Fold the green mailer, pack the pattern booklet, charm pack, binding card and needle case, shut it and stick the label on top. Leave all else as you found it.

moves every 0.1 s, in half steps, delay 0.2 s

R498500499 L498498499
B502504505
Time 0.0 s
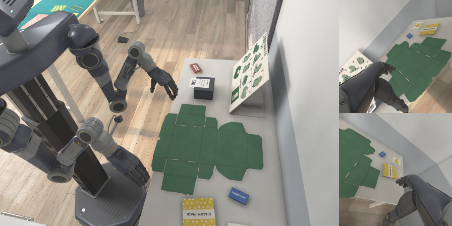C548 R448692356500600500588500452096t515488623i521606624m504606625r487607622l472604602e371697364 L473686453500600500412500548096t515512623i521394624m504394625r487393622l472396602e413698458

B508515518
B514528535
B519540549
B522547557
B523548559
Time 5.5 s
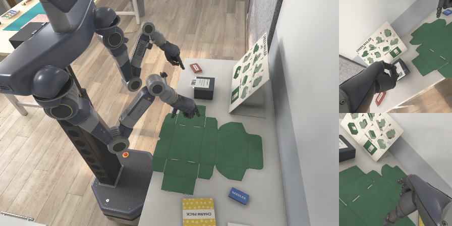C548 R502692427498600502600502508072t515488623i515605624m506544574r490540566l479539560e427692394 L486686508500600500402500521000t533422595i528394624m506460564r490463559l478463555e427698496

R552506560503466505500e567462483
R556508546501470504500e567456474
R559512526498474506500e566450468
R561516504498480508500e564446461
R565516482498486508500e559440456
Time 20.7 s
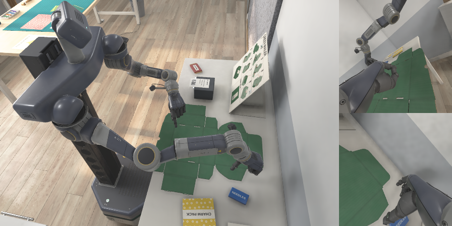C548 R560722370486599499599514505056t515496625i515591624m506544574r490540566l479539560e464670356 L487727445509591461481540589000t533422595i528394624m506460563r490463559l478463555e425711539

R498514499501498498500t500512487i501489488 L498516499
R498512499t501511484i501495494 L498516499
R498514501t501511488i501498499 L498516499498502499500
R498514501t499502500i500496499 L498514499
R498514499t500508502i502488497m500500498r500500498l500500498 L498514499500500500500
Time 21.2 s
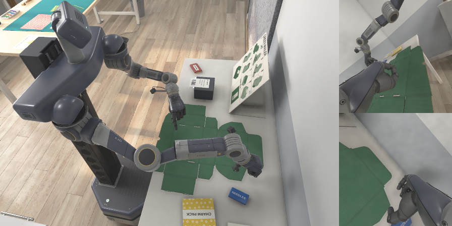C548 R560726370486599499599514506031t516513613i516575608m506544574r490540566l479539560e464672357 L487731445509591461481540589000t533422595i528394624m506460563r490463559l478463555e424712538

R498512499t500502498i500499500m500500501r500500499l501500500 L498516501
R498512501t500500496m500500501r500500501l500500501 L498516501
R498514501r500500501l500500501 L498516499
R498514501t500501498i500501500 L498516499
R498514499t501503499 L498516499
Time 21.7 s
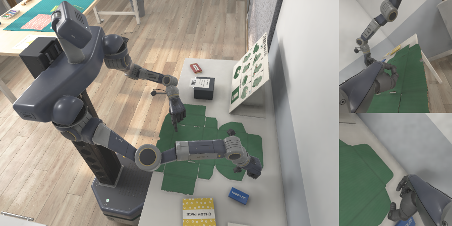C548 R560731370486599499599514506024t516519607i517572607m506543574r490540566l479539560e464674358 L487736445509591460481541589000t533422595i528394624m506460563r490463559l478463555e422713537

R496514499 L498514499
R496514499 L498516499
R498514499i500501500 L498518499
R498514501 L498520499
R495516503 L498522499
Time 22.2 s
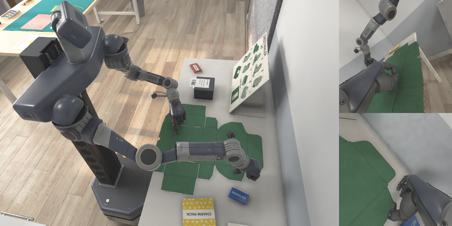C548 R560735370486599499599514506022t517521606i517572607m506543575r490540566l479539560e464675360 L487741444509591460481541589000t533422595i528394624m506460563r490463559l478463555e420714536

R493520502 L498526499i501496497
R493520502 L498530499i501498498
R493512502 L498528499i501500498
R491504502
R489502501 L499520496i501503499
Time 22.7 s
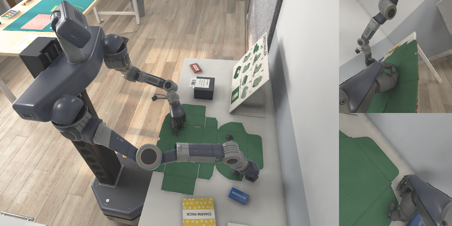C548 R559740371486599499599514506022t517521606i517573607m506543575r490540566l479539560e463678361 L487745445509590457481544588000t532418591i529388621m506460563r490463559l478463555e418715534

R489502503i500499501 Lt500507507i500505500
R489502503 Lt500508508i500506501m500499501
R490500506 Lt500509509i500509502
R493494502 Lt500507508i500506503
R496486501i500499500e496488491 Lt500508509i500506503
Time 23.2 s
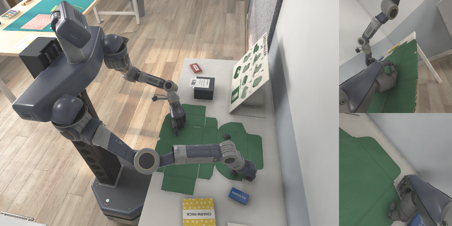C548 R557740372487599499599513506022t517521606i517573607m506543575r490540566l479539560e462679357 L487745445508590458481543588000t532417587i529386618m506460563r490463559l478463555e419715534

R493476502 Lt500509510i500506503
R491472502 Lt500510511i500507503
R487470503i500496499 Lt500511512
R482466506 Lt500512513i499507503
R477460508i501494498 Lt500512514i499507503
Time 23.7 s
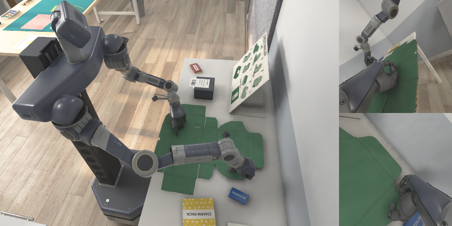C548 R556735373487599499599513505023t517521606i516576609m506543575r490540566l479539560e460677353 L487745445508590458481543588000t532418588i529388619m506459564r490463559l478463555e419715534

R473456509i501491497 Lt500512514i499505502
R465452514i502489496 Lt500513514i499505502
R458448518i502487496 Lt500514514i499506503
R451446520i503484495 Lt500514514
R444448522i503482495e480482466 Lt500514514i499507503
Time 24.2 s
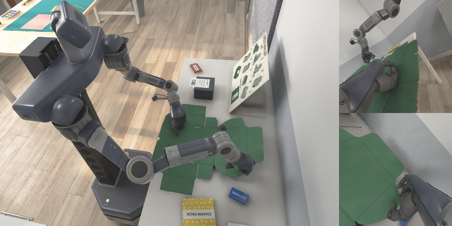C548 R550722373488599499599512504026t517521606i515582609m506544575r490540566l479539560e456675345 L487744444508590458481543588000t533420591i529390620m506459564r490463559l478463555e419715534

R440448523i503485495 Lt500514514i498506502
R434450522i502489498 L500526500506500500500t500515514
R433448519i501495500 Lt500515514
R434444514i499505503 Lt501516514i499505502
R428448514i498509503 Lt501516515
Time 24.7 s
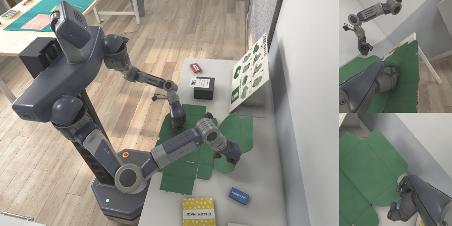C548 R534707377487599499599513505017t517522606i519563604m506543574r490540566l479539560e449671335 L487744444508590457481543588000t532421593i529391622m506459564r490463559l478463555e419715534

R428454514i498508503e474484472
R454472509 Lt501516515
R485490502 Lt501517514i499504501
Ri500501500
hold
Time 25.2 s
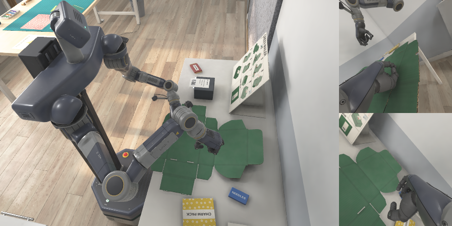C548 R519697380487599499599513506021t517521606i517572608m506543575r490540566l479539560e444668330 L487744444508590457481543588000t532421594i529391622m506459564r490463559l478463555e419715534

hold
Li498503501
R502500501
Li498502501
R502500499 Lt501516513
hold
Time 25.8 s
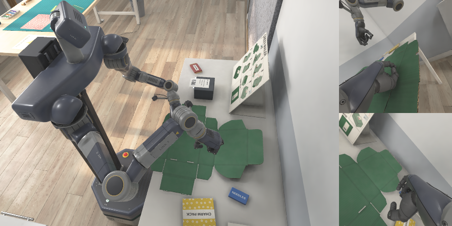C548 R519696380486599499599514506022t517521606i517573608m506543575r490540566l479539560e445668330 L487744444507590458481543588000t533421594i529391622m506459564r490463559l478463555e419715534

R500498500
Lt501516513
R478496505
R439488513500502500500 Lt501515513i499502501
R411486516500498500500 Lt501515513
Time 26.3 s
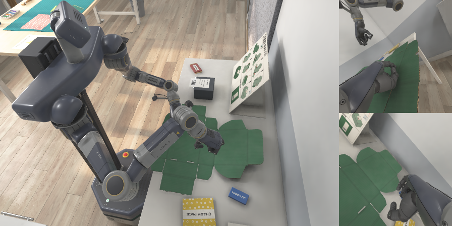C548 R519696380486599499599514506022t517521606i517573608m506544575r490540566l479539560e444668330 L487744444507590458481543588000t532421592i529391622m506459564r490463559l478463555e419715534

R405494516500486500500e456510470 Lt501514513
R410504513500472500500e450514470 Li498502501
R419512509499460502500 L499526502t501514513
R431518509499456502500
R442524507499456502500 Lt501514512
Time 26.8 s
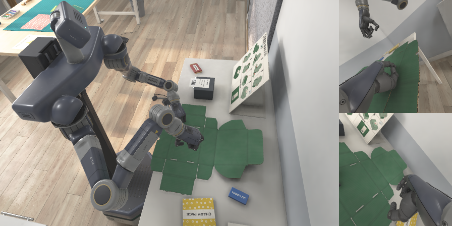C548 R498695384488599498598513516022t517521606i517573608m506544575r490540566l479539560e435671323 L487744444508590458481543588000t532421592i529390622m506459564r490463559l478463555e419715534

R449526505501460502500
R455526505502462501500 Lt501513512
R468520504500470500500 L499518502
R482512504499484502500 L499506502
R491506502499494502500 L499494502504502499500t501512512
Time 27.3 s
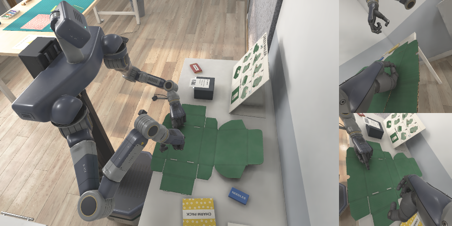C548 R481701386490599493582513555022t517521606i517573608m506544575r490540566l479539560e421682320 L487744444508590458481543588000t532421591i528390621m506459564r490463559l478463555e420715534

R494504500500496500500 L499484504t501511511i500502500
R491504502500494500500 L503480528505504497500t501511510i501499499
R487508503500490500500e490502497 L515482566507506498500t500506505
R484512504500486500500 L525484594510508501500t500492494i501498499
R485512502500486500500 L527486600510508503500t499488490
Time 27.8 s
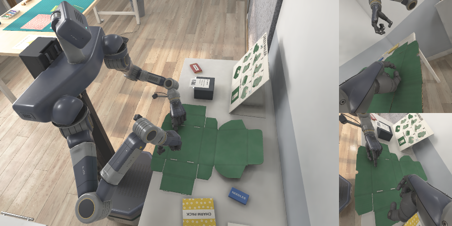C548 R479704386490599491577513562022t517521606i517573608m506544575r490540566l479539560e419683320 L488740448507592461484540590000t533435605i528392622m506459564r490463559l478463555e421712538

R485516502500484500500 L532484596510506503500t499489491e520460534
R481522503500480500500 L536476590512504501500t499494495e531454537
R477528502500476500500 L542468584516504502500e540452536
R474534503500472500500 L550460577516502502500t500499499e550448530
R474534503500476500500 L555448556516504502500e566440526
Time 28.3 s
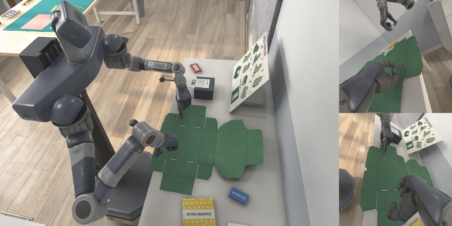C548 R474709386491599490566514574022t517521606i517573608m506544575r490540566l479539560e414687320 L497735475504596471488530595000t532423595i529391621m506459564r490463559l478463555e428701548

R479530503500484500500 L556434523516510500500e584434518
R483526502 L554426492516516500500e596432505
R485522502500498500500 L549426472515518500500e598432491
R487518501 L532444449513514499500e582450480
R489512501 L504474422508508500500e558476476
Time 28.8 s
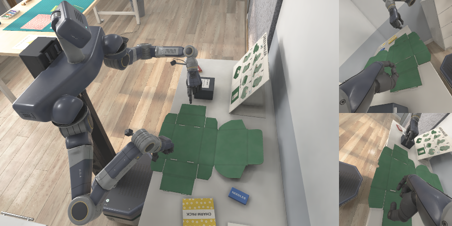C548 R469717387493599488554514583022t517521606i517573608m506544575r490540566l479539560e408692322 L513718484500599485497515599000t532422595i529391621m506459564r490463559l478463555e451683551

R491508502 L484496405e544492474
R494508500 L477504399502502499500e541498472
R494506500 L478506397502504499500e545500464
R496506501 L478506397e549498457
R496506501 L479514407500502500500e542502459
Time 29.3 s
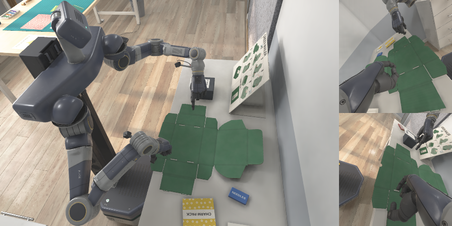C548 R467720388493599488553514583022t517521606i517573608m506544575r490540566l479539560e406693322 L513713463499600491503509600000t532422595i529391621m506459564r490463559l478463555e462679545

R496504501 L484528429
L486540451
R498500501 L490548468501500498500
L488544482
L483534495
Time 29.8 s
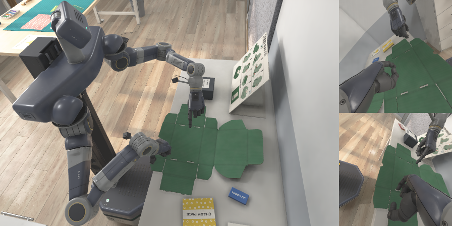C548 R466721388493599488553514583022t517521606i517573608m506544575r490540566l479539560e405694323 L508720441499600492505508600000t532422595i529391621m506459564r490463559l478463555e472681535

L478528505e485514509
L477526508e485512510
L480520505e488510507
hold
hold
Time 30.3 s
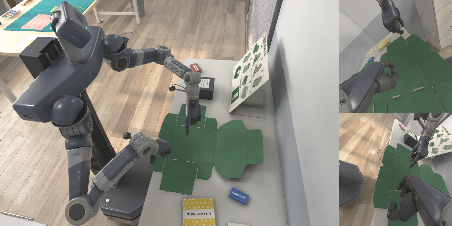C548 R466721388493599488554514583022t517521606i517573608m506544575r490540566l479539560e405694323 L504730439500600493505507600000t532422595i529391621m506459564r490463559l478463555e469686535

L500500500
L504494499
L511480497
L518470496
L519470497
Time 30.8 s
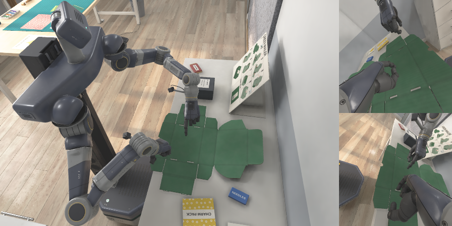C548 R466721388493599488554514583022t517521606i517573608m506544575r490540566l479539560e405694323 L504730439500600493505507600000t532422595i529391621m506459564r490463559l478463555e470686535

L515478498
L507488498
hold
hold
hold
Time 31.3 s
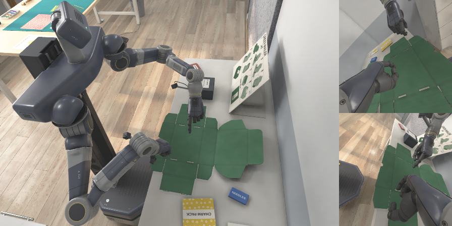C548 R466721388493599488553514583022t517521606i517573608m506544575r490540566l479539560e405694323 L508724438500600493505507600000t532422595i529391621m506459564r490463559l478463555e472683533

hold
L498500501
hold
R498500501 L498500501
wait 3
L504468518
L509440537e496470522
R498498499 L514450564498496501500e478478536
R500496500 L517474585496494501500e460498543
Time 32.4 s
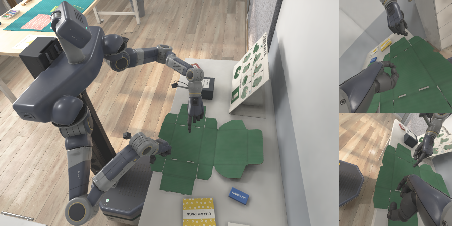C548 R466721388493599488553514583022t517521606i517573608m506544575r490540566l479539560e405694323 L509720441500600493505507600000t532422595i529391621m506459564r490463559l478463555e472680536

L519488598494494500500e451506543
R500496500 L520492603496494501500e450506539
R500494500 L520492603496494501500e454504531
R500492500 L517496600496494499500e457504528
R507484498500502500500 L505506590496494499500e455512523
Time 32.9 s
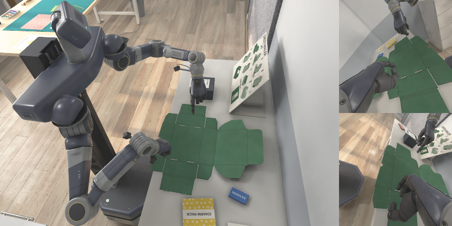C548 R467721388493599488554514583022t517521606i517573608m506544575r490540566l479539560e405694322 L514714466500599488500512599000t532422595i529391621m506459564r490463559l478463555e458681547

R516472496500504500500 L491520580496492501500e449520520
R529456493500506500500 L475534562494492500500e442528516
R542440490 L466542543496492501500e441532511
R557434482500498500500 L476528520498496499500
R567436474500494500500
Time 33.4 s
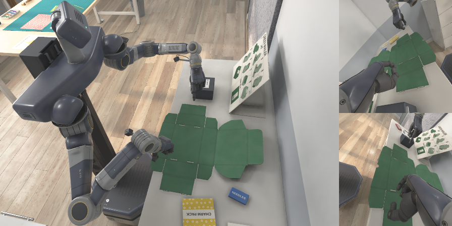C548 R471714387492599489556514582022t517521606i517573608m506544575r490540566l479539560e411690321 L513718486501599483494517598000t532422595i529391621m506459564r490463559l478463555e446686552

R573446459
R568458446e532458498 L498498499
R550470430500504500500
R528480418501508498500
R495494418501510496500
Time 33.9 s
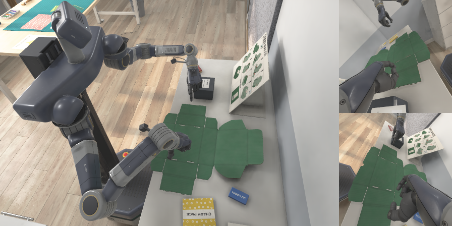C548 R489699378492599489554514583022t517521606i517573608m506544575r490540566l479539560e425677320 L510722489501598482492518598000t532422595i529391621m506459564r490463559l478463555e441688552

R461508430501512496500
R430524467506516493500e409542490
R412534503509520490500e394562503
R405536522511522489500e387576522
R404538526513522489500e381580543
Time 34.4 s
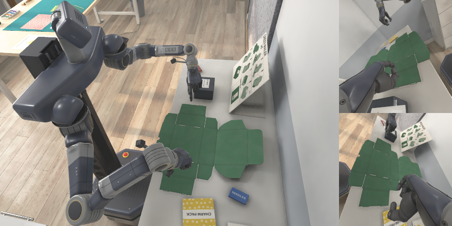C548 R482700360495600493565508576022t517521606i517573608m506544575r490540566l479539560e404685318 L510722489501598482492518598000t532422595i529391621m506459564r490463559l478463555e441688553

R404538526513522489500
R411534524511520490500
R446520515505512495500
R484506506502504499500
hold
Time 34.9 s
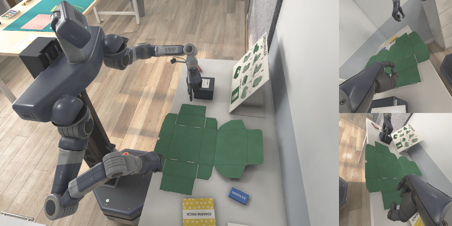C548 R458710367506600504579493561022t517521606i517573608m506544575r490540566l479539560e375706335 L510721489501598482492518598000t532422595i529391621m506459564r490463559l478463555e441688552

hold
L498498499
R496498499
R494498498
L498498501
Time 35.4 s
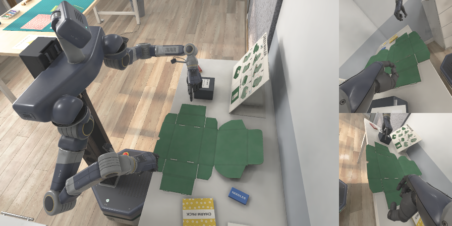C548 R458710368506600504579492561022t517521606i517573608m506544575r490540566l479539560e375706335 L510722489501598482492518598000t532422595i529391621m506459564r490463559l478463555e441688552

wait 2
R498498499 L498498499
hold
R520500501499506502500 L488502482498498499500
R563504504499514504500 L472510451492496500500
R593506508497520505500e589474453 L463516430488494499500e474536487
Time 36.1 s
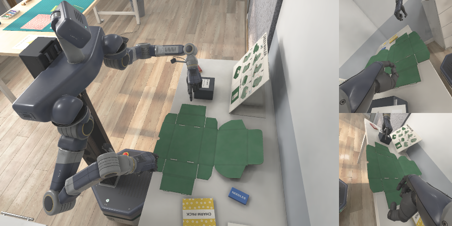C548 R458710367506600504580493560022t517521606i517573608m506544575r490540566l479539560e377705334 L510721489502598482492518598000t532422595i529391621m506459564r490463559l478463555e441689552

R601506508497522505500e598470460 L458516425488494499500e473536486
R599506508497522503500e598472472 L456516424488494497500e472540482
R599506510497522503500e598474483 L456516424488494497500e473540478
R599504510497522503500e597472493 L457514427486496498500e475538477
R599504510497522503500e595472502 L457516427486496498500e474538474
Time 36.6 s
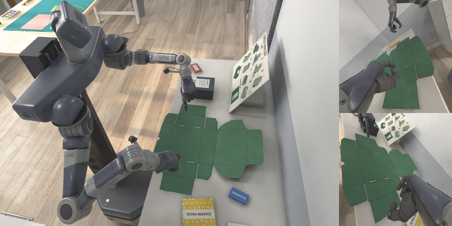C548 R481712369501600502589498546022t517521606i517573608m506544575r490540566l479539560e398699325 L501726471503596473488527595000t532422595i529391621m506459564r490463559l478463555e434697549

R599506508497522503500e593472510 L459518429488494499500e474538472
R597508507497522503500e589472515 L460516431490494497500e476534473
R594510504497520503500e581472522 L467516444490496497500e481528476
R590512503497516503500e574474526 L477516463
R587514500498514501500e566476530 L487518480496500499500
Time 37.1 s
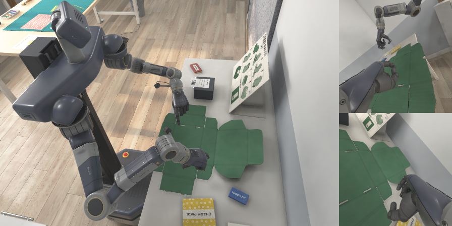C548 R511714372495600500597505525022t517521606i517573608m506544575r490540566l479539560e429689327 L489731448507592462483539591000t532422595i529391621m506459564r490463559l478463555e426709541

R583516497499512502500 L494518492
R582518497499510504500 L498520499
R580518496499510504500 L498520501
R580518496499510502500 L498520501
R580518496498510501500 L498518501
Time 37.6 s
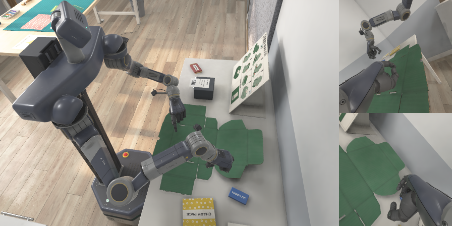C548 R533718372491600499598509515022t517521606i517573608m506544575r490540566l479539560e443684335 L487736444508591460483541590000t532422595i529391621m506459564r490463559l478463555e424711539

R578520496497510503500 L498518499
R571520496499510502500 L498520499
R551524497500506500500 L498520501
R521532497 L498522501
R501536498 L496522499
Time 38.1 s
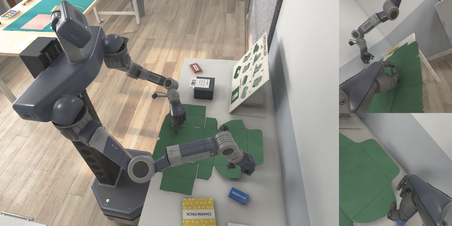C548 R556724371486599500599514505022t517521606i517573608m506544575r490540566l479539560e462675355 L487742445508591460483541590000t532422595i529391621m506459564r490463559l478463555e422712537

R495536497 L496524499
R492530498e495510497 L499526498502500501500i500502501
R482520504 Li500502501
R474508503 Li500502502
R473498501 Li500503502
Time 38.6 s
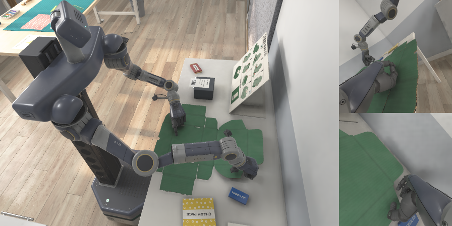C548 R556733372487599500599513505022t517521606i517573608m506544575r490540566l479539560e460679354 L487745445507590458482543589000t532417589i529387620m506459564r490463559l478463555e420713536

R472486503 Li500505502m500501500
R472470503 Lt500506508i500505502
R470458504 Lt500507508i500506502
R463456507 Lt500508509i499507503
R456454511499500502500i501497499 Lt500508510i499508503
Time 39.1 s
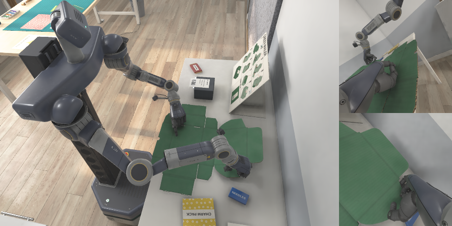C548 R549729373487599500599513504023t517521606i516574608m506544575r490540566l479539560e455681347 L487745445507590457482544588000t532417589i529387620m506460564r490463559l478463555e420713536

R449450511e482488468 Lt500509510i499508503
R444448514i501495498m500499499 Lt500510511i499508503
R441444513i501494498 Lt500511511i499508503
R438440515i501493498 Lt500512512i499508503
R436440514 L498522499t500512512i499508503
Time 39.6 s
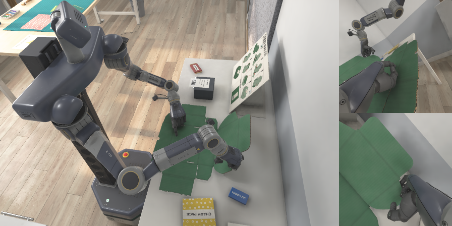C548 R538716375488599499599512504023t517521606i516576608m506543574r490540566l479539560e450679340 L487745445507590457482544588000t532418590i529388621m506460564r490463559l478463555e420714536

R434442515i500495499m501501501 Lt500512512
R427446516e481484476 Lt501512512
R443460512m500501501e485484479 Lt501512512i499509503
R472482505i500498499 Lt501513512
Lt501513513i498509503
